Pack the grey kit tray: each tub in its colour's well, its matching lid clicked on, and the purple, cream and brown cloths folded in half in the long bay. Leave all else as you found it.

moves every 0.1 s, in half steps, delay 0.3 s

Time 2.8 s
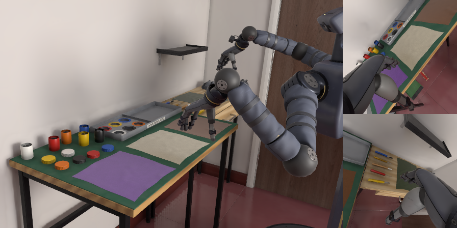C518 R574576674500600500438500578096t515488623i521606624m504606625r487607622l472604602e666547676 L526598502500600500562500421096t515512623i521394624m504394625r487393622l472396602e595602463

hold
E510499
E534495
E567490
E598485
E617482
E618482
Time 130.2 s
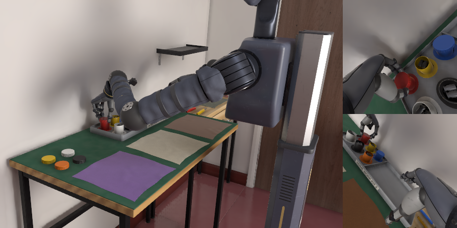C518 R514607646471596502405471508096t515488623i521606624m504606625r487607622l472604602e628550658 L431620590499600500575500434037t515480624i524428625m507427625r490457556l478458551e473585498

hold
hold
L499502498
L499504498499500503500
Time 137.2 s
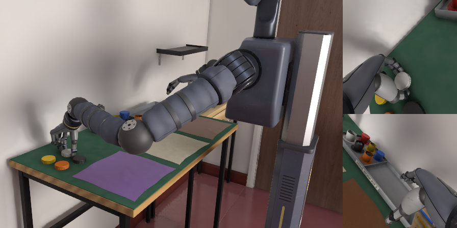C518 R514607646471596502405471508096t515488623i521606624m504606625r487607622l472604602e627549658 L408634529500600500575500434045t515484624i524424625m507424625r490460566l479461560e478585452

Lt501484497i499507498m499507497r500500499l500500499
Lt503469492i498514497m499513495r500500497l501500497
Lt504460486i498519495m499518493
Lr500500497l501500497
Lt504461486i498522494m500519493r500500497
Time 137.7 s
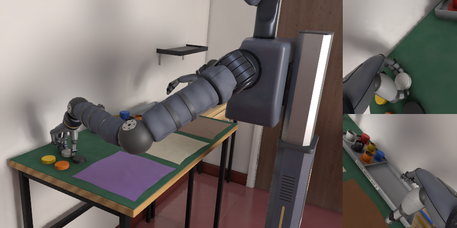C518 R514607646471596502405471508096t515488623i521606624m504606625r487607622l472604602e627549658 L408633529500600500575500434040t515483625i524427625m506427625r490460566l479461560e478585452

Lr500500497l500500498
Lr500500497l500500498
hold
Li497521494r500499497l500499498
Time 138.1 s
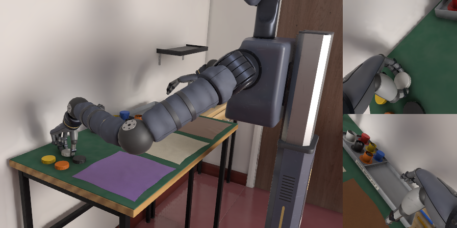C518 R514607646471596502405471507096t515488623i521606624m504606625r487607622l472604602e627549658 L408633529500600500575500434037t515480624i524427625m506428625r491460561l479461556e478585452

L500496500
L500490500
L500480500r499499499l500499499
L500470500
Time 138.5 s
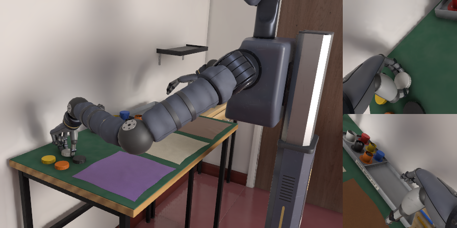C518 R514607646471596502405471508096t515488623i521606624m504606625r487607622l472604602e627549658 L408633529500600500575500434037t515480624i524428625m507428625r491459558l479460553e478585452

L503462503e491480495
L511458511r500499499l500499499
L520462526
L533474543
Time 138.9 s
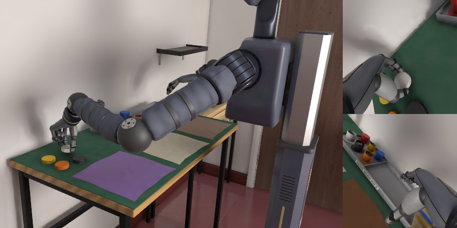C518 R514607646471596502405471508096t515488623i521606624m504606625r487607622l472604602e627549658 L408628529499600500575500434037t515480624i524428625m507428625r490459557l478459552e477584452

L541482552
L542486554
L542486554
L543486556501500497500
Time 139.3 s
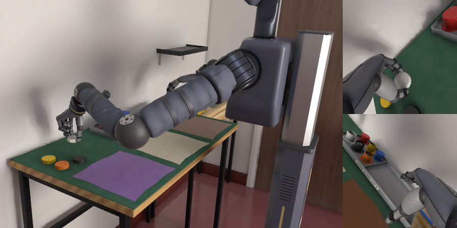C518 R514607646471596502405471508096t515488623i521606624m504606625r487607622l472604602e627549658 L414621536499600500575500434037t515480624i524428625m507428625r490458556l478458551e476581453

L542488554
L544488553
L545486555
L543486556
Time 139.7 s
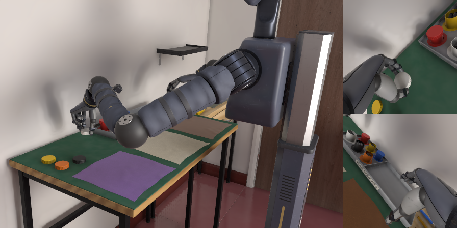C518 R514607646471596502405471508096t515488623i521606624m504606625r487607622l472604602e627549658 L423618548500600500575500434037t515480624i524428625m507428625r490458556l478458551e475584459

L542490554
L545492555
L543494556
L543498556
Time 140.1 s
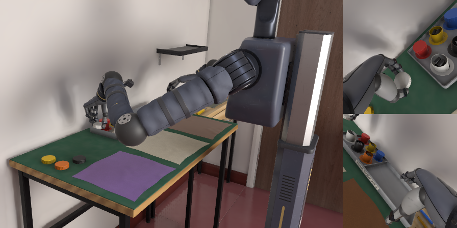C518 R514607646471596502405471507096t515488623i521606624m504606625r487607622l472604602e627549658 L432616560500600500575500434037t515480624i524428625m507428625r490458556l478458551e473586467

L541500552e499504544
L536500545
L528506536
L521516524
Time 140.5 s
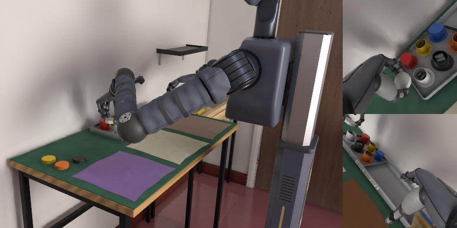C518 R514607646471596502405471508096t515488623i521606624m504606625r487607622l472604602e627549658 L443615574501600500575500434037t515480624i524428625m507428625r490458556l478458551e473588480

L512520514
L504520505
L500514500
hold
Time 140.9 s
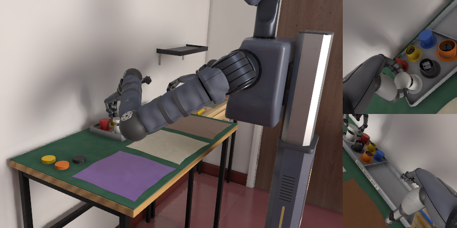C518 R514607646471596502405471508096t515488623i521606624m504606625r487607622l472604602e627549658 L447617579500600500575500434037t515480624i524428625m507428625r490458556l478458551e474589485

hold
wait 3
L500502500502500499500
L502502499504500498500
L502500499504500498500
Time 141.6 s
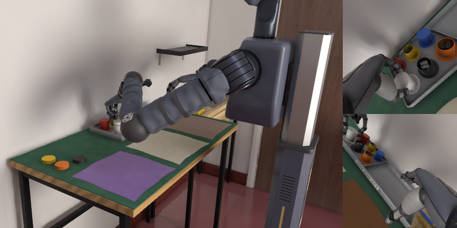C518 R514607646471596502405471508096t515488623i521606624m504606625r487607622l472604602e627549658 L448619579500600500575500434037t515480624i524428625m507428625r490458556l478458551e475591485

L500500500503500497500
hold
L499502498504500498500m499518494r500499500
L499502498504500498500
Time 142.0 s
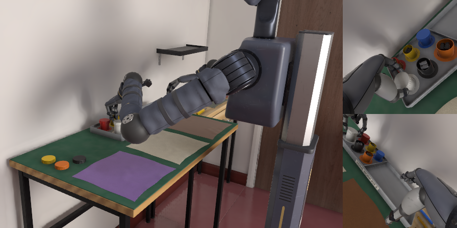C518 R514607646471596502405471508096t515488623i521606624m504606625r487607622l472604602e627549658 L448620580502600502575500434037t515480624i524428625m507428625r490458556l478458551e475591484

L500502500503500497500
L500504500
L500506500
L500508500
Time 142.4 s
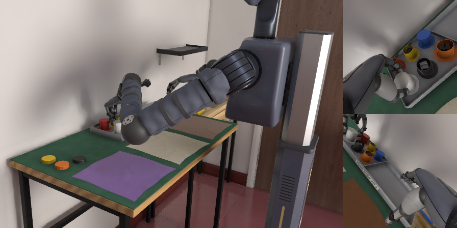C518 R514607646471596502405471508096t515488623i521606624m504606625r487607622l472604602e627549658 L448620580503600505575501434037t515480624i524428625m506428625r490457556l478458551e475592483

L502510499
L502510499
L500506500
L500506500
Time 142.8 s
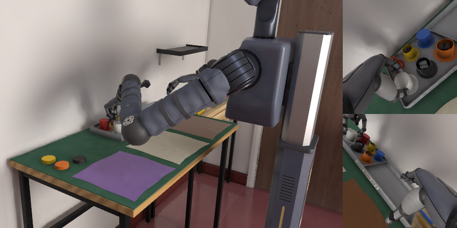C518 R514607646471596502405471508096t515488623i521606624m504606625r487607622l472604602e627549658 L448621580504600505575500434037t515480624i524428625m506428625r490457556l478458551e476592483

L500508500
L500512500
L499514498
L499516498
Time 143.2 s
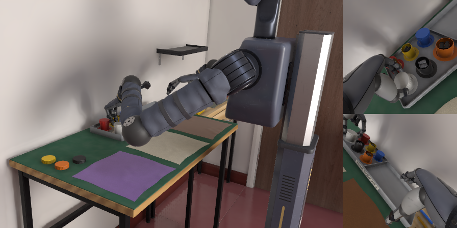C518 R514607646471596502405471507096t515488623i521606624m504606625r487607622l472604602e627549658 L448622580504600505575501434037t515480624i524428625m506428625r490457556l478458551e476593483

L499518498
L500522500
L499522498
L499522498
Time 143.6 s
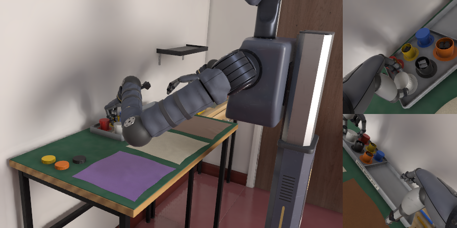C518 R514607646471596502405471507096t515488623i521606624m504606625r487607622l472604602e627549658 L448623580504600506575501434037t515480624i524428625m506428625r490457556l478458551e476593483

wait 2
L499518498m499519493
L499516498
L499510498
L499504498
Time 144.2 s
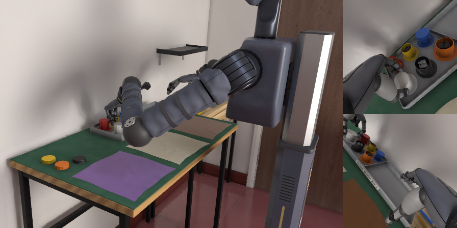C518 R514607646471596502405470507096t515488623i521606624m504606625r487607622l472604602e627549658 L448623580504600506575501434037t515480624i524428625m506428625r490457556l478458551e476593483

L499498498
L499492498
L500488500
L500484500
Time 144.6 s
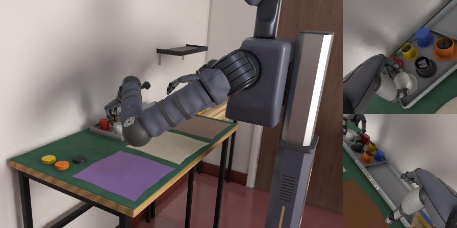C518 R514607646471596502405471508096t515488623i521606624m504606625r487607622l472604602e627549658 L448623580504600505575500434037t515480624i524428625m505428625r490457556l478458551e476593483

L500486500
L500492500t503464488i498519495m501517494
L500496500t501472492i498515496m501513496
hold
